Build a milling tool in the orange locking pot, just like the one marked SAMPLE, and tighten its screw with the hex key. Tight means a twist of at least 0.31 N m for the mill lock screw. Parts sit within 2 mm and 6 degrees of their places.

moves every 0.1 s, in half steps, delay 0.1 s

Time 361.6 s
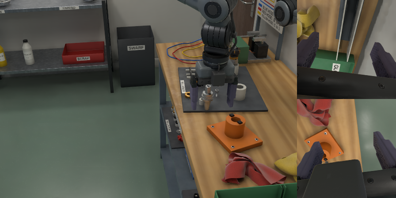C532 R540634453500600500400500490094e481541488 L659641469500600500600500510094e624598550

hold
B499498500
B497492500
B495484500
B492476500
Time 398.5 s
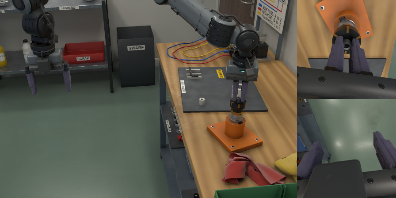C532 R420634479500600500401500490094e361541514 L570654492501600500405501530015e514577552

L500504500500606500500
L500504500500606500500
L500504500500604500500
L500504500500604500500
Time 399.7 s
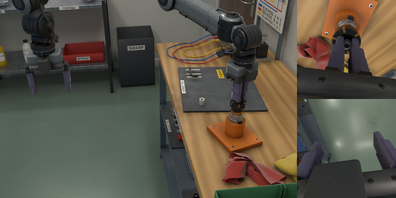C532 R420634479500600500401500490094e360541514 L570654492500600500589501545013e519585565

L499504498500606500500
L499504498500606500500
L500504500498604501500
L500504500498604501500
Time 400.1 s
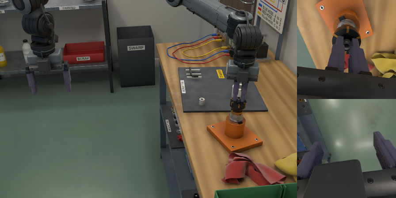C532 R420634479500600500401500490094e360541514 L570654492499600500595501469013e525581565

L500504500499606498500
L499504498500606500500
L500504500500604500500
L500504500500604500500
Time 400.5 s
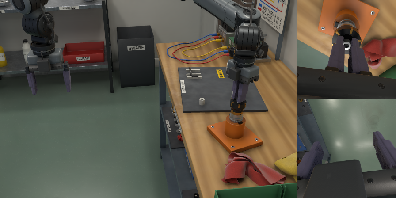C532 R420634479500600500401500490094e360541514 L570654492499600501545501411013e531575563

L498504501498604501500
L500504500500604500500
L500504500499606498500
L500504500499604498500
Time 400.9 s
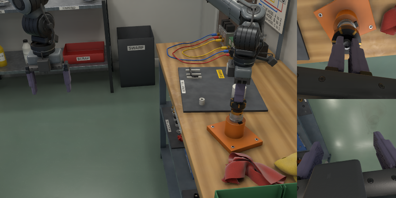C532 R420634479500600500401500490094e360541514 L570654492500600501469501405013e536568560

L500504500500604500500e504486493
L500504500500606500500
L500504500500606500500
L500504500500604500500
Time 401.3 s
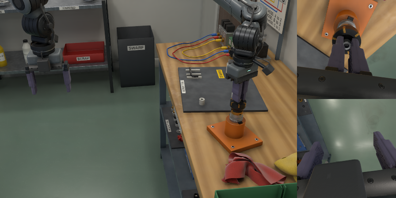C532 R420634479500600500401500490094e361541514 L570654492500600500411500455013e537565559

L500504500500604500500
L500504500500600500500
L500504500500574500500
L500504500500546500514
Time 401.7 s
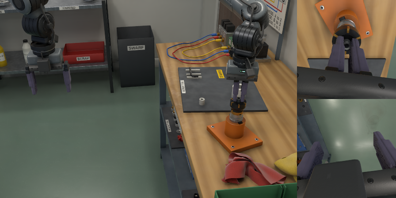C532 R420634479500600500401500490094e361541514 L570654492500600500404500527013e537561556

L500504500500522500500
L500504500500508500500
hold
hold
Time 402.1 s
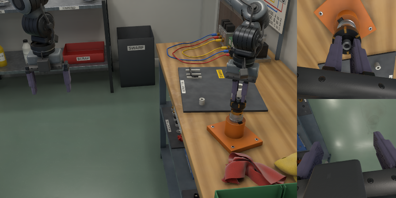C532 R420634479500600500401500490094e361541514 L570655492500600500409500541026e537560555

hold
hold
hold
L500498500500454500500
L500496500498408501500
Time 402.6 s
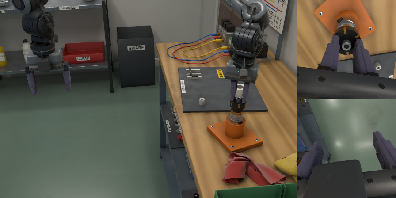C532 R419634479500600500401500490094e361541514 L570655492500600500407500537027e537560555

L500498500500392500500e501522518
L501502502500390500500
L498502501500392500500
L500500500500392500500
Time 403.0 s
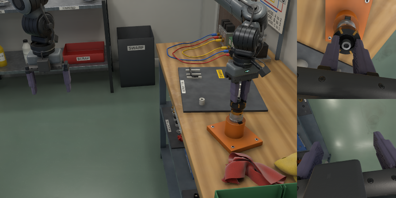C532 R419634479500600500401500490094e360541514 L570654492500600500410500457027e537564558

L499500498500392500500
L499500498500392500500
L500502500500390500500
L500500500500392500500e485528513
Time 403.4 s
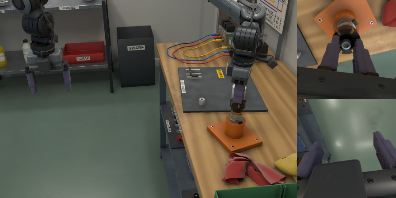C532 R419634479500600500401500490094e360541514 L570654492500600500471500404027e536568560

L498500501500392500500
L498502501502392499500
L500502500502392499500
L502500499500392500500
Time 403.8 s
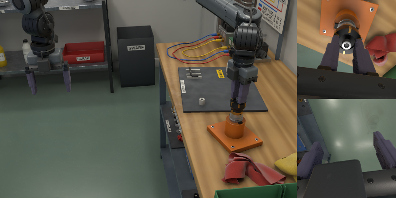C532 R419634479500600500401500490094e361541514 L570654492500600500551500414027e533574563

L500500500500392500500e466536512
L500500500500392500500
L498502501500392500500
L500500500501392498500
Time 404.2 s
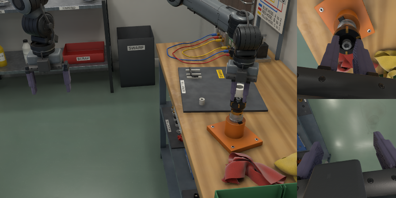C532 R419634479500600500401500490094e361541514 L570654492499600500598501481027e526581565

L500500500501392498500
L499500498500392500500
L499500498500392500500
L500500500499392498500
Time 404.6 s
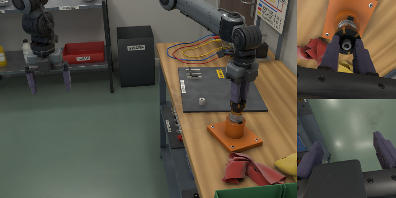C532 R419634479500600500401500490094e361541514 L570654492499600500580501560027e520584565

L500500500499392498500
L500500500502392499500
L502500499502394499500
L502500499500394500500
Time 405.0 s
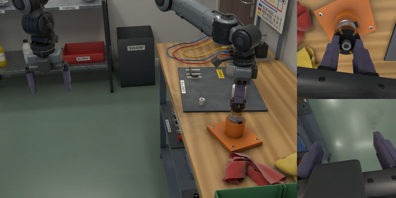C532 R419634479500600500401500490094e361541514 L570654492500600500509500600027e516585563

L498500501500392500500
L500498500501392498500
L502500499501392498500
L500500500500392500500
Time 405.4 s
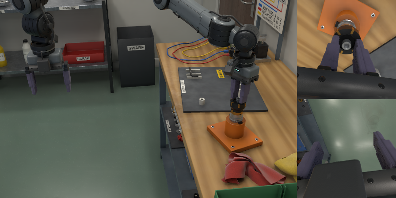C532 R419634479500600500401500490094e360541514 L570654492500600500433500574027e514582558

L498500501500392500500
L500500500502398499500e500472473
L500500500502426499500
L501500502500456500481
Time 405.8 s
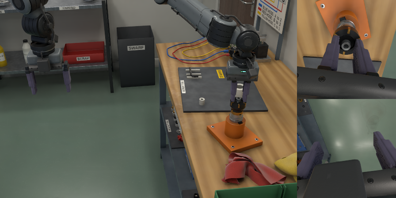C532 R419634479500600500401500490094e360541514 L570654492500600500400500505027e514576552

L500500500500480500500
hold
hold
hold
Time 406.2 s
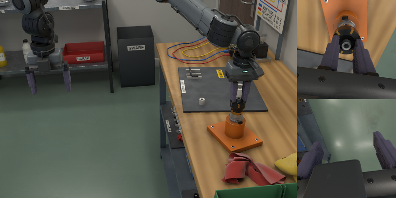C532 R419634479500600500401500490094e361541514 L570654492500600500400500491025e514574550

hold
hold
hold
L500500500500546500500
L500500500500592500500
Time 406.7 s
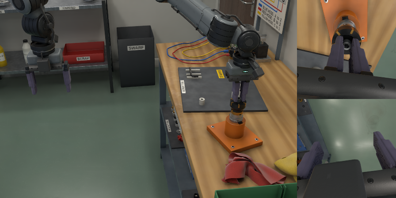C532 R420634479500600500401500490094e361541514 L570654492500600500400500496015e514574550

L500500500500608500500
L500500500500610500500
L500500500500610500500
L500500500500610500500
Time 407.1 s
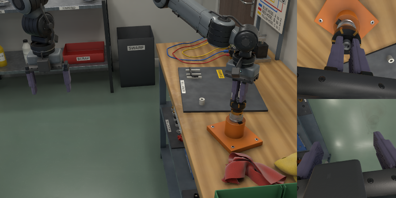C532 R419634479500600500401500490094e361541514 L570654492500600500429500570015e514580556

L500500500500610500500
L500500500500610500500
L499500498500610500500
L499500498500608500500
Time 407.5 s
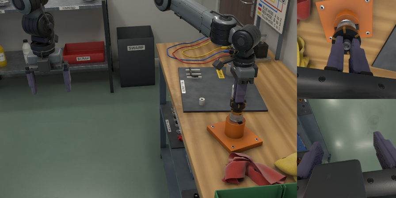C532 R420634479500600500401500490094e361541514 L570654492500600500505500600015e515584562

L499500498500608500500
L499500498500608500500
L500500500500608500500
L500500500500608500500
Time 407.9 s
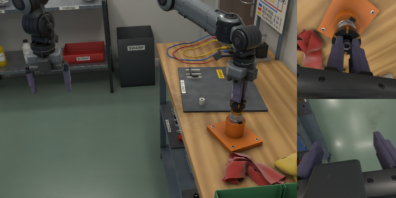C532 R420634479500600500401500490094e361541514 L570654492500600500577500564015e518585565

L499500498500608500500
L499500498500608500500
L499500498500610500500e534474496
L499500498500610500500
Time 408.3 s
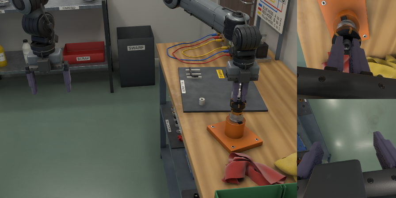C532 R420634479500600500401500490094e360541514 L570654492500600500599500486015e523583566

L499500498500608500500
L499500498500608500500
L499500498500608500500
L499500498500608500500
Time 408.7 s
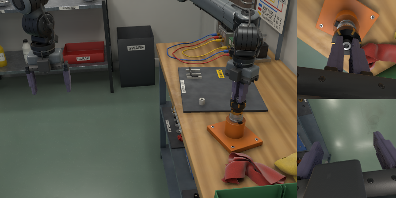C532 R420634479500600500401500490094e361541514 L570654492500600500556500417015e531576564

L499500498500608500500
L500500500500608500500
L500500500500608500500e511478488
L500500500500608500500
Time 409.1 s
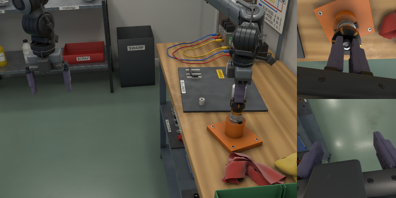C532 R420634479500600500401500490094e361541514 L570655492500600500476500403015e535569561

L500500500500608500500
L500500500500610500500
L500500500500610500500
L500500500500608500500e501488489
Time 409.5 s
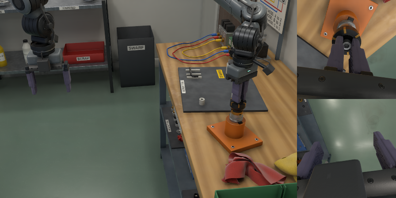C532 R420634479500600500401500490094e361541514 L570655492500600500412500452015e537564559

L500500500500608500500
L500500500500604500500
L500500500500576500500
L500500500500546500515
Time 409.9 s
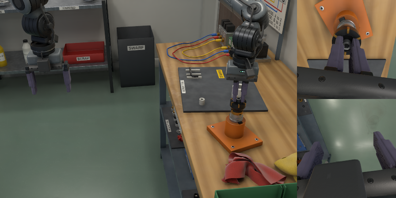C532 R420634479500600500401500490094e361541514 L570655492500600500404500528015e538561556

L500500500500522500512
hold
hold
hold
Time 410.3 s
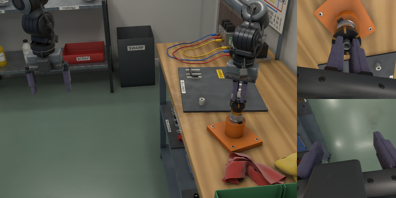C532 R419634479500600500401500490094e361541514 L570655492500600500409500541021e538560556

hold
hold
hold
L500500500500454500500
L500498500500410500500
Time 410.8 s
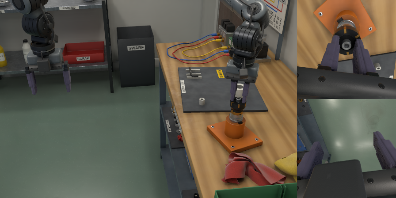C532 R419634479500600500401500490094e361541514 L570655492500600500407500537027e538560556

L500500500500396500500
L500500500500396500500e497516509
L500500500500394500500
L501502502500394500500
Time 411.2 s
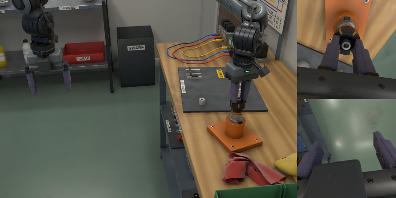C532 R419634479500600500401500490094e361541514 L570654492500600500409500460027e537563558

L500500500500396500500e493522511
L500500500500396500500
L500500500500394500500
L500500500500394500500
